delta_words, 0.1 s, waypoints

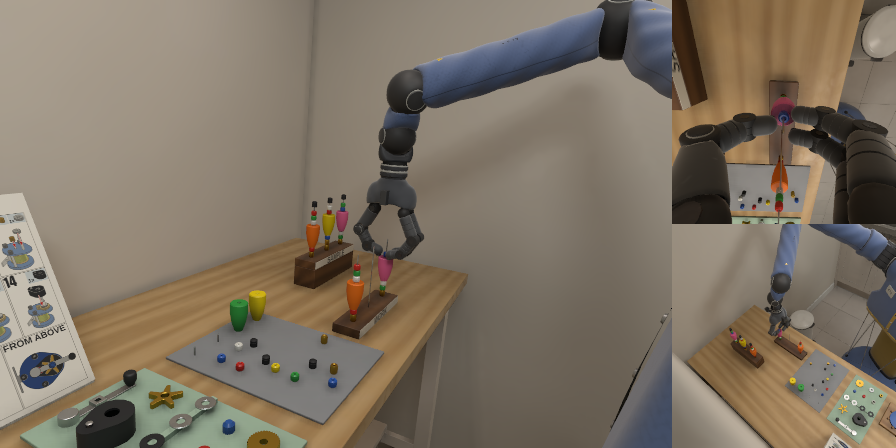R 132 278 936, 0 100 0, 88 0 -47, 14, tips 0 -20 159, 15 18 160, -15 16 160. Base. Camera 393, 2 22 97, 100 -7 0

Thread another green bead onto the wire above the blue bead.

R left 1 up 45 near 2 tipaway 0 close 1t500500500i500500500m500501500 B500500500
